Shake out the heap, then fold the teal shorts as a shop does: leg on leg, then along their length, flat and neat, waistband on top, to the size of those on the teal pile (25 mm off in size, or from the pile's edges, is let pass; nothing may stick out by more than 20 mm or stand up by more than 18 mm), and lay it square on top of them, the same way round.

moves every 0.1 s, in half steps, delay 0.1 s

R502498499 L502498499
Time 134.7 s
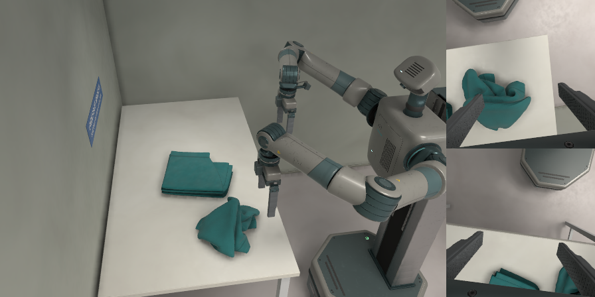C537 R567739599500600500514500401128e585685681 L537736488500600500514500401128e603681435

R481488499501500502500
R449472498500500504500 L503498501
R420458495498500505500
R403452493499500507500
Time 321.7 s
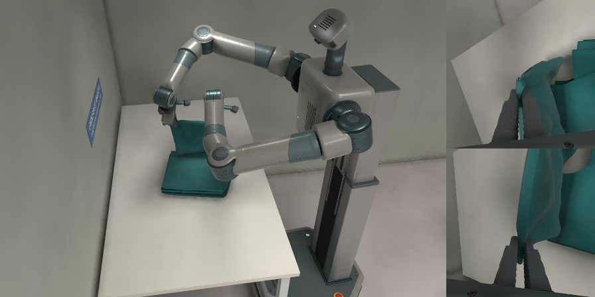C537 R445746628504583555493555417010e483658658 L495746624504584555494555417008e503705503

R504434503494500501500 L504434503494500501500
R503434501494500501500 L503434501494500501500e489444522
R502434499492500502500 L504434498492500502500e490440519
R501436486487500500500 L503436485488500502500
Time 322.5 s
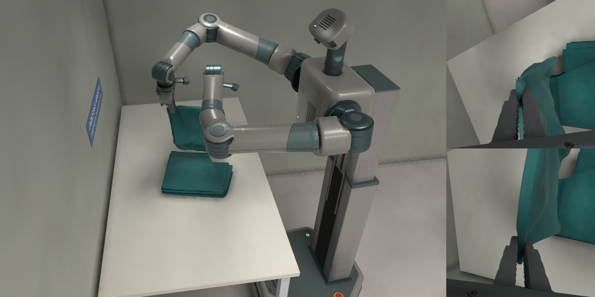C537 R445726624503591542493542410010e488647665 L495726620503591542493543410008e500685508

R499442448477500503500 L499446448477500503500
R501452454481498510500 L499466455481500510500
R502462461484498517500 L497488461484500517500
R502472465487498523500 L495508464487498523500
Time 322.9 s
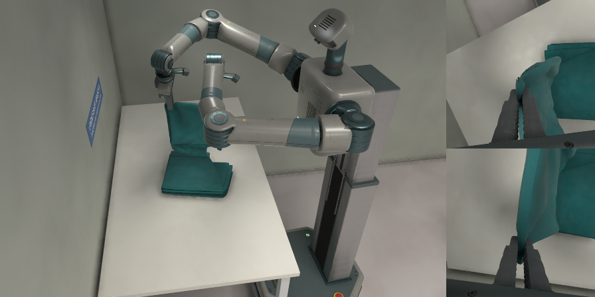C537 R444718616500595531492531405010e490644666 L494719612500595531492531405008e499674508

R503474467489498526500 L492516468489498526500
R503474467489498526500 L492518468489496526500
R503474467491496525500 L492518468489498526500
R503474467491496525500 L492518468489498526500
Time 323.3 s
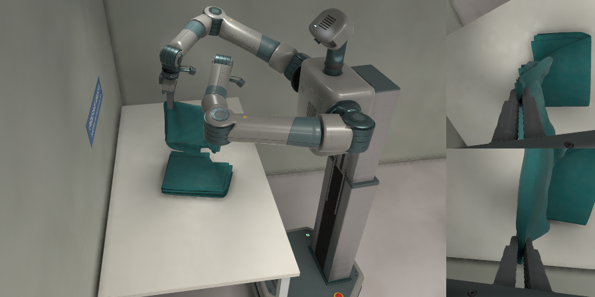C537 R444714611486596524489523403010e492641669 L492722607486596525489523403007e499670507

R501474468491498525500 L492516468490498528500
R503474467489498526500 L492516468490498528500
R503472467489498526500 L495516469490496528500
R504472469489496526500e512488510 L495516469489496526500
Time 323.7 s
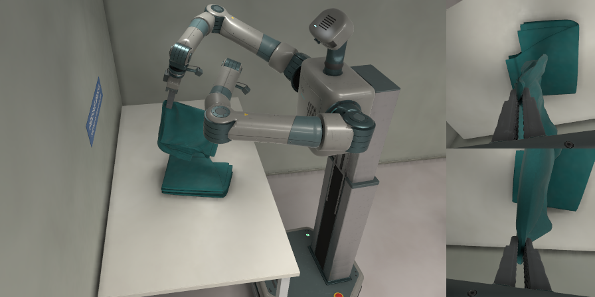C537 R444710606472594519488516402010e494640671 L490725602472594519488516402007e500667505

R504472469490496528500 L493516470489496526500
R503474471492496527500 L488514473492498527500
R505476475496498527500 L482514478495498525500
R504478478498498526500 L476514481498496526500
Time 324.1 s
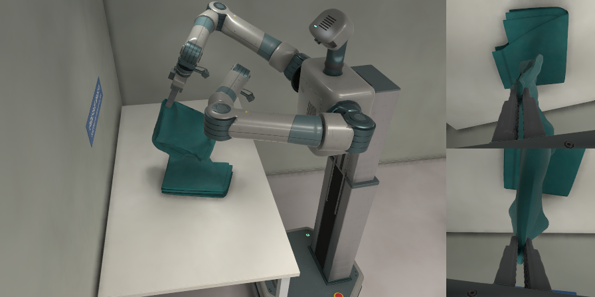C537 R444706601456589513488509401010e496637673 L488728597456589513487508401007e500665506

R502478478498496526500 L474514482498496526500e500496500
R503478480498496526500 L474514482498496526500
R504478482498496526500 L475512484496498527500
R504478482499496528500 L475512484497496529500
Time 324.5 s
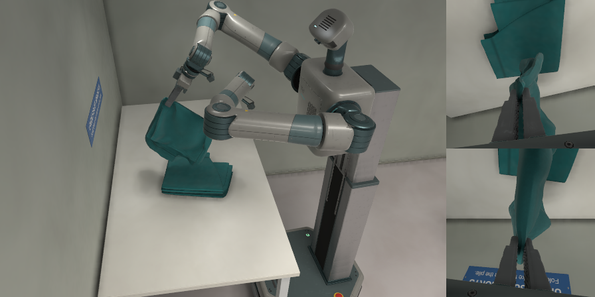C537 R444703598445582512489506401010e497636673 L484731595445583512489506401007e500665506

R505478479499496528500 L475512484497496529500
R505476479499496528500 L475512484499496528500
R505476479498496526500 L475512484498498526500
R503476480498498526500 L475512484498498526500
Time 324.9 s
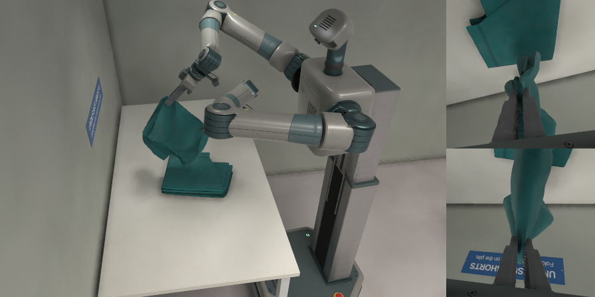C537 R444700595432573509490504401010e496636672 L479733592432573509490503401007e500666507

R506476481498498526500 L475512484498496526500
R506476481497496529500 L475510484499496528500
R506478481498496526500 L477510483498496526500
R506482486499498519500 L486506487499498519500
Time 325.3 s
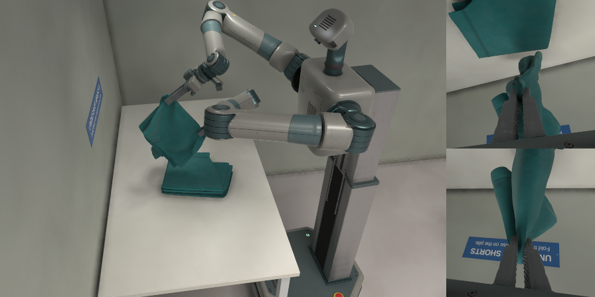C537 R444697592422562507491501400010e495635670 L475736590422562507491501400007e500668509

R504488491 L494502492
R504492495500500504500
R504496498
hold
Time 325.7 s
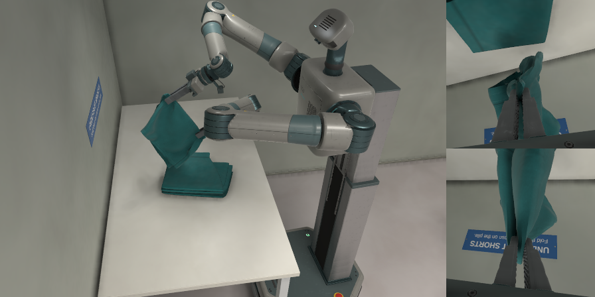C537 R444695591418558507492500400010e494636668 L473736588418557507492500400007e500669510

hold
hold
hold
hold
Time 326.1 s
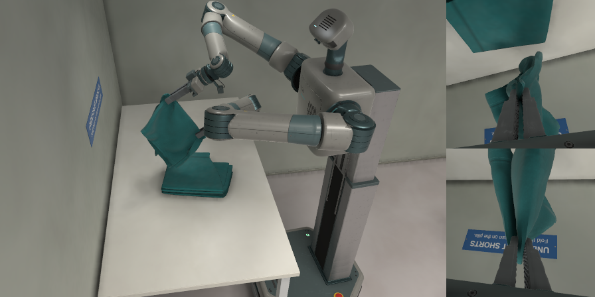C537 R444695591418558506492500400010e494636668 L473736589418557507492500400007e500669510

hold
hold
hold
hold
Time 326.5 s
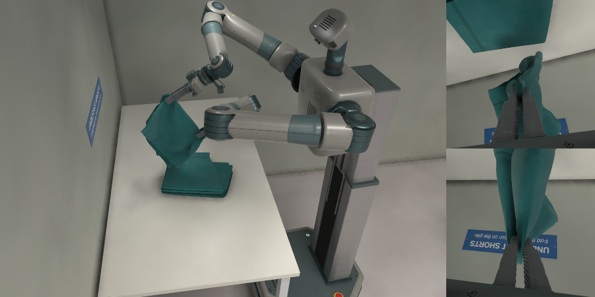C537 R444695591418558506492500400010e494636668 L473736589418557507492500400007e500669510

hold
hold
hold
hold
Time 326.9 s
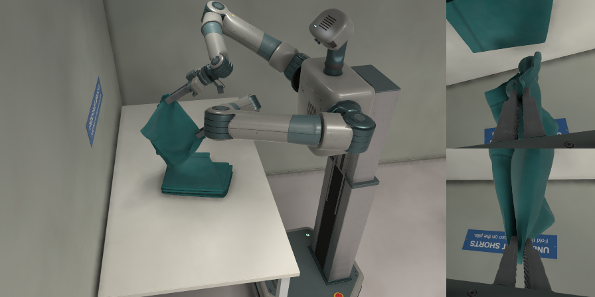C537 R444695591418558506492500400010e494636668 L473736589418557507492500400007e500669510

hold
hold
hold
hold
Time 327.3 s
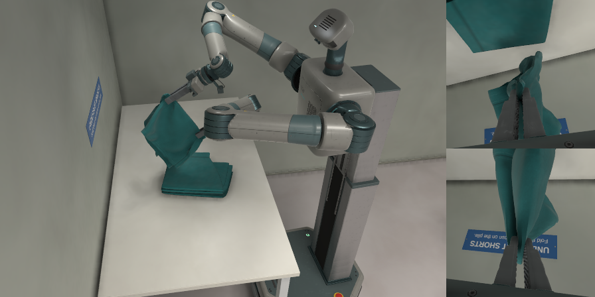C537 R444695591418558506492500400010e494636668 L473736589418557507492500400007e500669510

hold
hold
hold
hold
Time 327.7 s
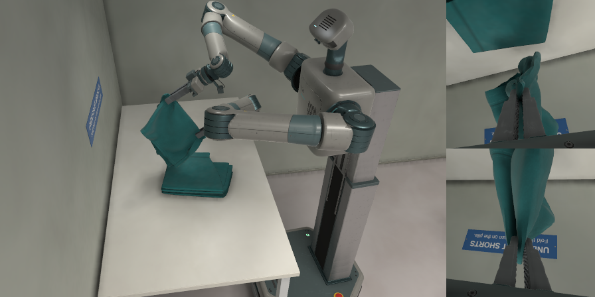C537 R444695591418558506492500400010e494636668 L473736589418557507492500400007e500669510

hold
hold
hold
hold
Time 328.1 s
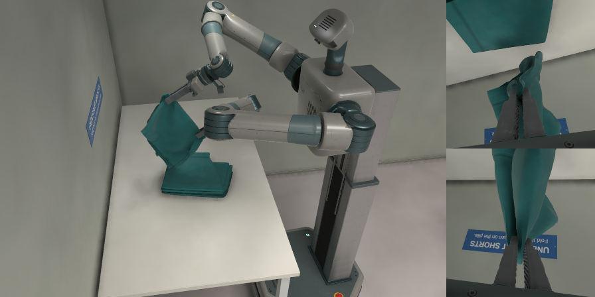C537 R444695591418558506492500400010e494636668 L473736589418557507492500400007e500669510

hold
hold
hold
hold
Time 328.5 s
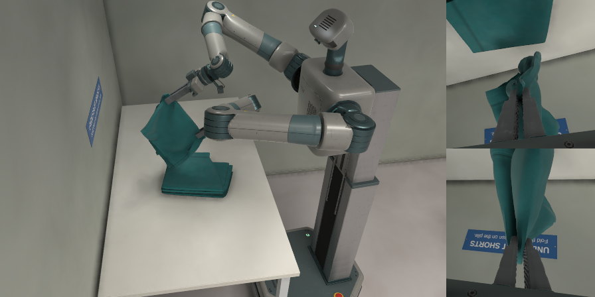C537 R444695591418558506492500400010e494636668 L473736589418557507492500400007e500669510

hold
L504498498500500500534
hold
hold
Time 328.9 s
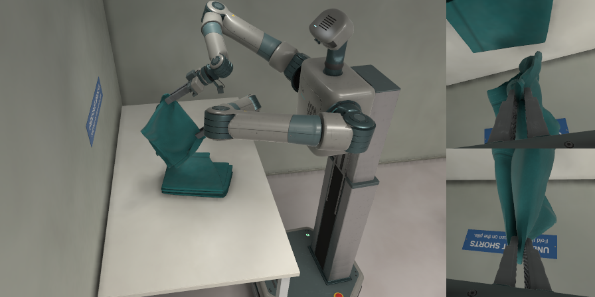C537 R444695591418558506492500400010e494636668 L473736589418558507492500400028e500669510

hold
hold
hold
hold
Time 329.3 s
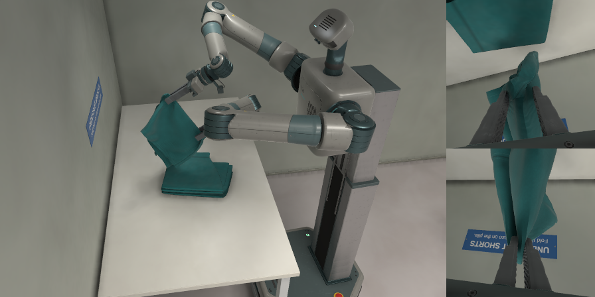C537 R444695591418558506492500400010e494636668 L473736589418558507492500400041e500669510

hold
hold
hold
hold
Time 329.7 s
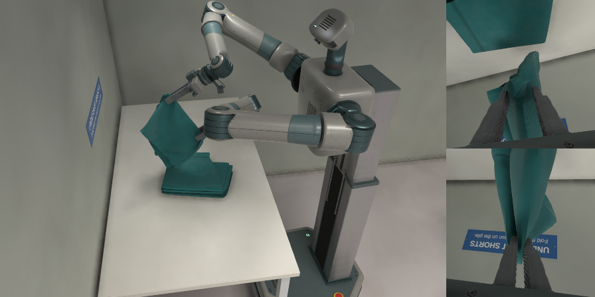C537 R444695591418558506492500400010e494636668 L473736589418558507492500400041e500669510

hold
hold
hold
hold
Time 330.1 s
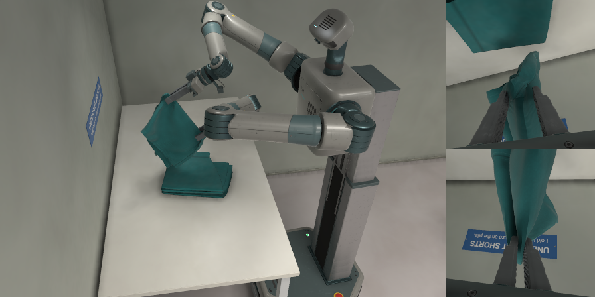C537 R444695591418558506492500400010e494636668 L473736589418558507492500400041e500669510

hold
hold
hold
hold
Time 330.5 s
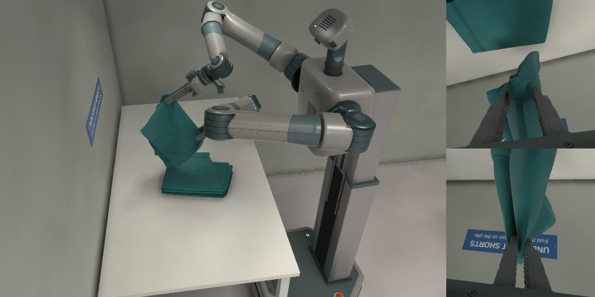C537 R444695591418558506492500400010e494636668 L473736589418558507492500400041e500669510

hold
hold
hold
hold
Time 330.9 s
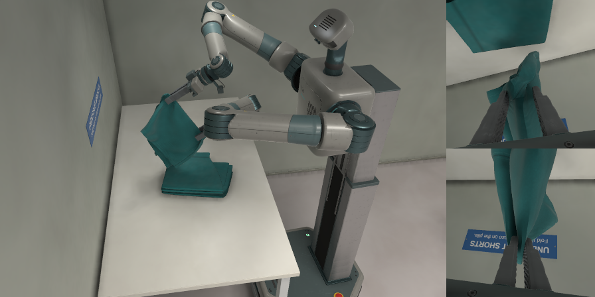C537 R444695591418558506492500400010e494636668 L473736589418558507492500400041e500669510

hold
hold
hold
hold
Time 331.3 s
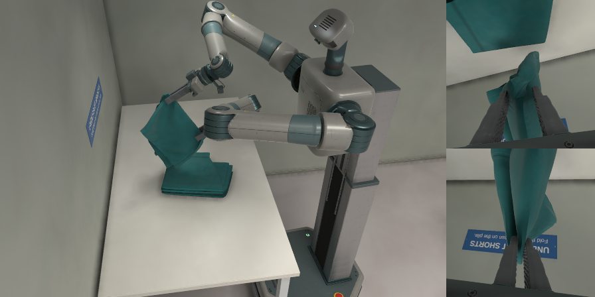C537 R444695591418558506492500400010e494636668 L473736589418558507492500400041e500669510

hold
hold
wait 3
R503496494499500503500 L500498496501500502505e500494496
R501492472501500511500e485494467 L485500476501500511500e499496485
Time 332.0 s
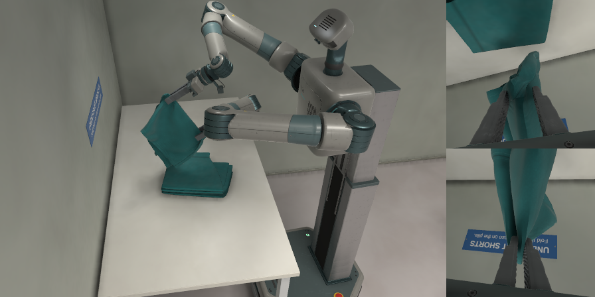C537 R444695591418558506492500400010e494636668 L473736589418558507492500400041e500669510

R499488451501500520500e472492435 L468502453501500520506e498502467
R497484431503500528500 L455504433501500527500e499506455
R496482420503500530500 L449506425503500530505
R498480420504500532500 L449506425503500530500
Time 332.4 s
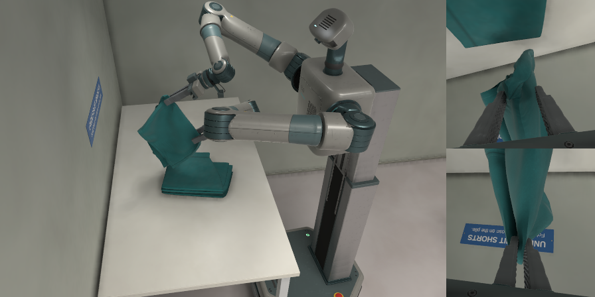C537 R444694585414551507492500400010e491634660 L469737583414550507492500400051e499669506

R499480421504500532500e472486388 L450506427503500530504
R500480423504500532500e485468374 L451504429503500530500e502516449
R501480425504500532500e493464372 L451502429503500530500e503516451
R503480428503500530500e501466375 L453498432503500530500e504516457
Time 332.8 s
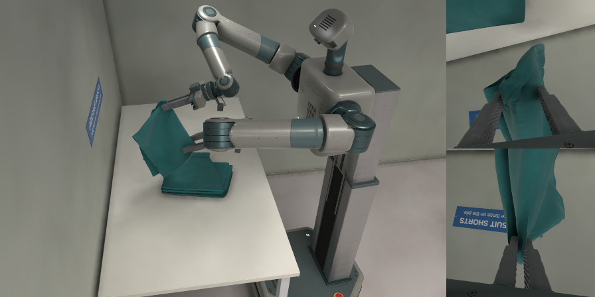C537 R443692573407535508492500400010e486632641 L460738571407535507492500400060e499672497

R504480435503500530500e506470379 L452494440503500530500
R505482441501500531500e513470380 L453490446503500530500e506534456
R505480445502500533500e516474378 L453486450503500530500e507550446
R506482447504500532500e523478377 L456488451503500530500e512562437
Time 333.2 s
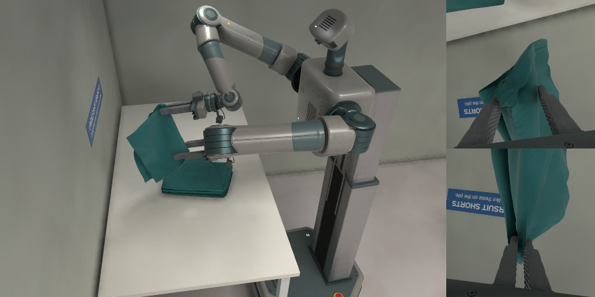C537 R443689561402518508492500400010e487626620 L451738561402518508492500400060e500675491

R507482446504500532500e525482378 L455486449504500532500e513564436
R507480446503500530500e531488379 L455488449504500532500e517566439
R508482448502500529500e532492385 L458488452503500530500e519564442
R508486464502500521500e525498419 L470490466501500522500e514546458
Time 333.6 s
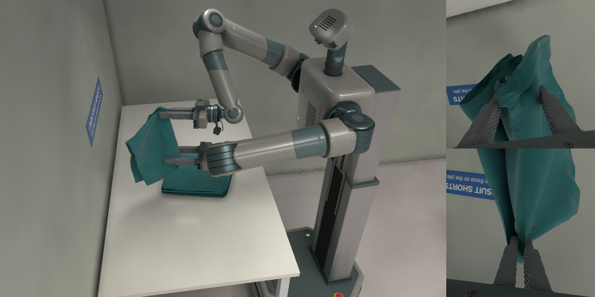C537 R443686552400498508492500400010e493623596 L442736552400499508492500400060e503687478

Re514502454
R504494495
hold
hold
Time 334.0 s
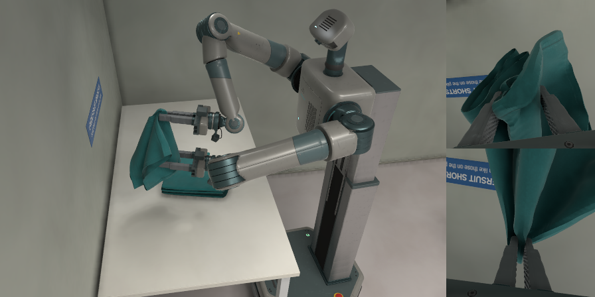C537 R444685548401492508492500400010e495622590 L439735548401491508492500400060e504690476

hold
hold
hold
L501498502
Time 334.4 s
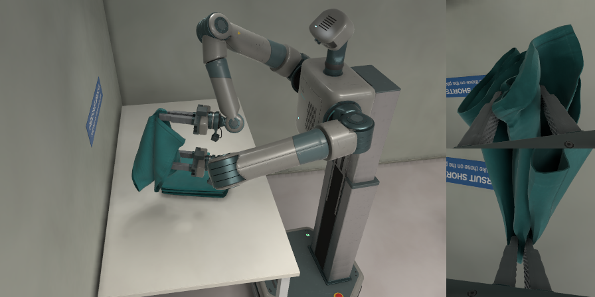C537 R444685548401491508492500400010e495622590 L439735548401491508492500400060e504690476

hold
hold
hold
hold
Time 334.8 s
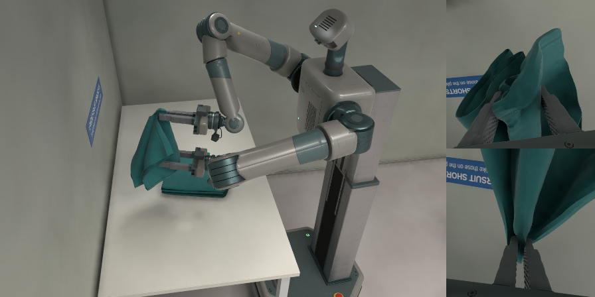C537 R444685548401491508492500400010e495622590 L439735549401491508492500400060e504690476

hold
hold
hold
hold
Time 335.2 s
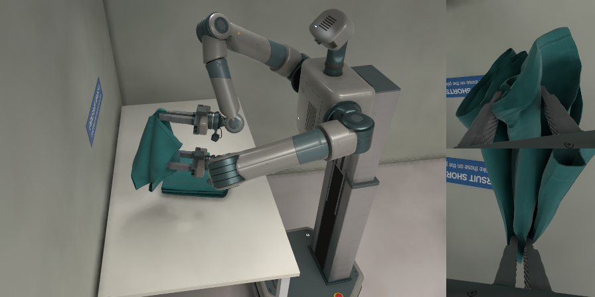C537 R444685548401491508492500400010e495622590 L439735549401491508492500400060e504690476

hold
hold
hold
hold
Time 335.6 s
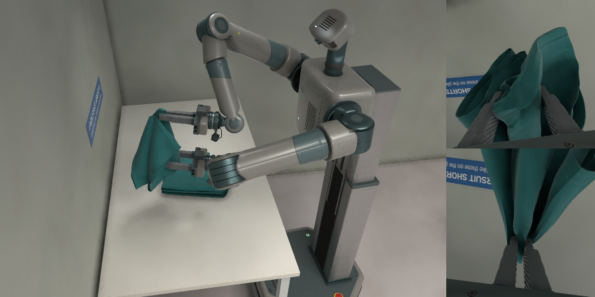C537 R444685548401491508492500400010e495622590 L439735549401491508492500400060e504690476

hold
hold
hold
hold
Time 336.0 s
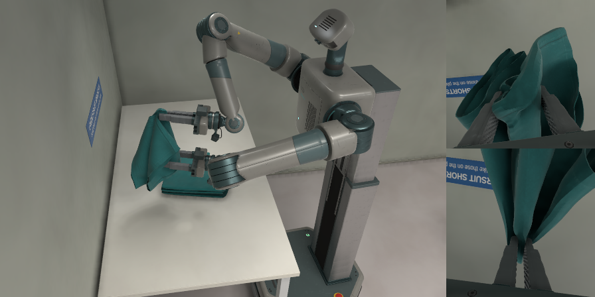C537 R444685548401491508492500400010e495622590 L439735549401491508492500400060e504690476

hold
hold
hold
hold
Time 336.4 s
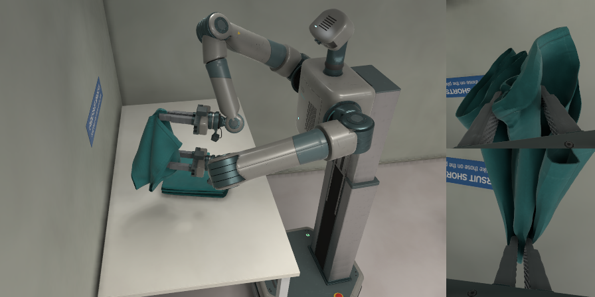C537 R444685548401491508492500400010e495622590 L439735549401491508492500400060e504690476

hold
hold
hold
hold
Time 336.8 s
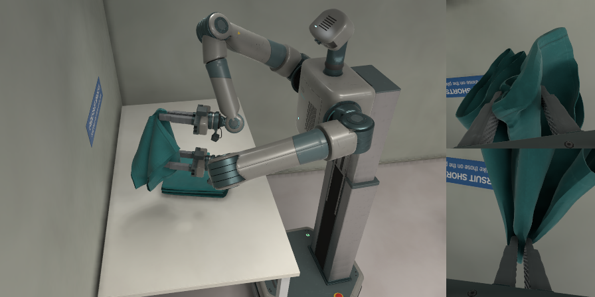C537 R444685548401491508492500400010e495622590 L439735549401491508492500400060e504690476

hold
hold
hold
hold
